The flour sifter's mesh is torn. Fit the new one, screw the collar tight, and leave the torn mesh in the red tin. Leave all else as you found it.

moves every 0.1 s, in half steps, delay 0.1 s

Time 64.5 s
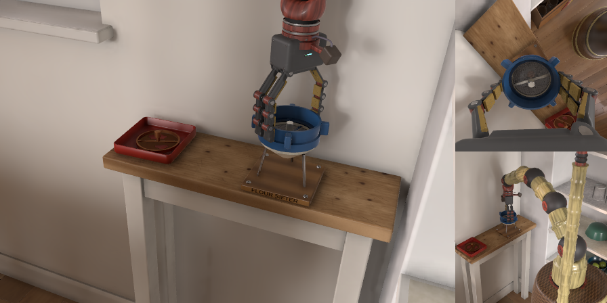C530 R534599455500600500414500450114e467487385

R496496498500604500500
R496496498500604500500
R496496498500604500500
R496496498502604500500
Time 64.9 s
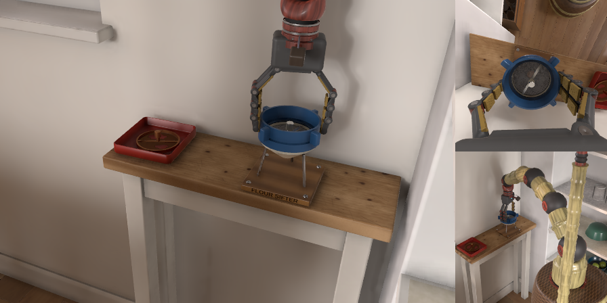C530 R534599455500600499402500521114e467487385

R498496498502604500500
R498496498500604500500
R498496498500604500500
R498496498500604500500
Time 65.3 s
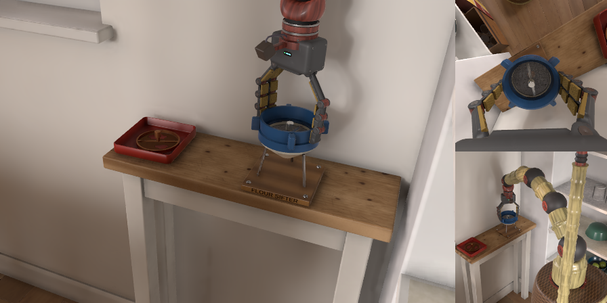C530 R534599455500600500442500581114e468487385

R498496498500604500500
R498496498500604500500
R498496498500604498500
R498496498500602498500
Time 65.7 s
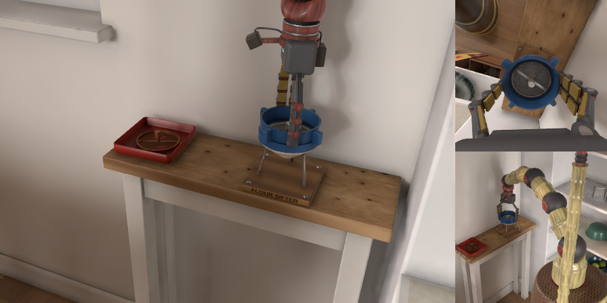C530 R534599455499600500511500599114e468487385

R498496498500590500500
R498496498500576500500
R498496498500556500500
R498496498500542500500
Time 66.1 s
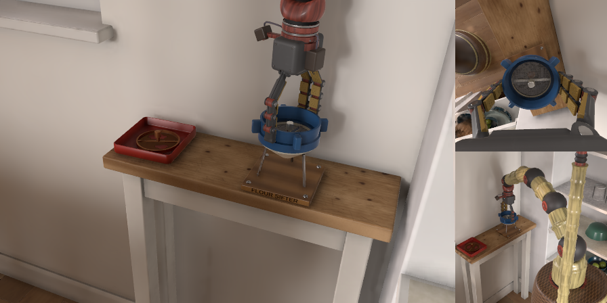C530 R534600455500600500569500573114e467487385

R498496498500534500500
R498496498500532500500
R498496498500530500500
R498496498500530500500
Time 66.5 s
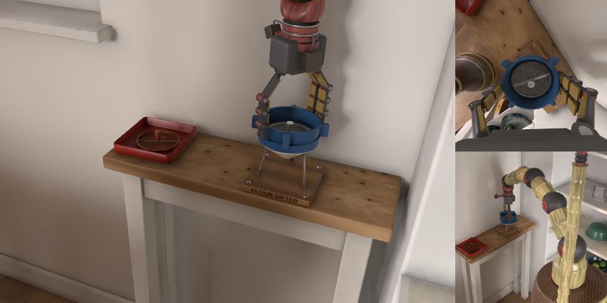C530 R534600455500600500586500551114e468487385

R498496498500532500500
R498496498500532500500
R498496496500526500500
R499496494
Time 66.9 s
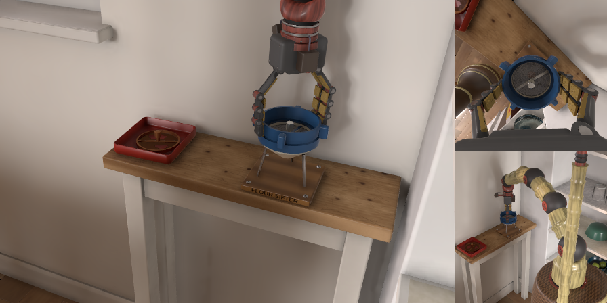C530 R534600455500600500594500534115e467487385

hold
hold
R498496496500500500500
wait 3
R498496496500500500518
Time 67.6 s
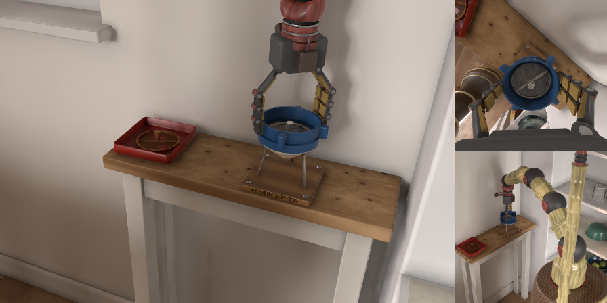C530 R534600456499600501595500531114e468487385

hold
hold
hold
hold
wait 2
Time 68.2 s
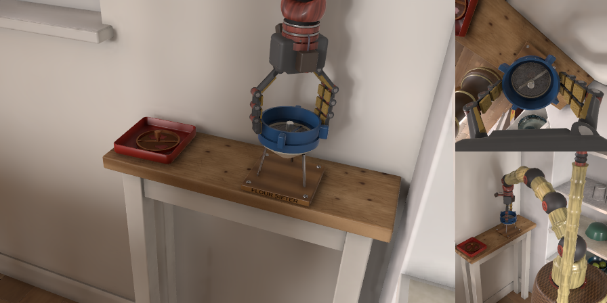C530 R534600455499600501595500531125e468487385

hold
R498486496500502498500
R499466494500504498500
R495444490502504496500
